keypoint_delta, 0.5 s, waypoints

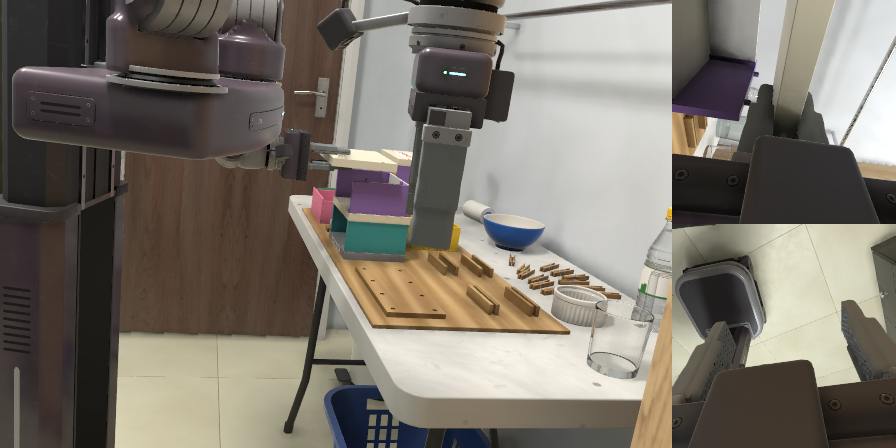R 83 102 495, 0 100 0, -8 0 -100, 94. L 34 176 1311, 98 0 19, 0 -100 0, 20. Base. Camera 1124, 3 23 97, 99 -11 0

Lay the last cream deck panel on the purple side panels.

R501500499 L532507522500522500500482500 B500500500
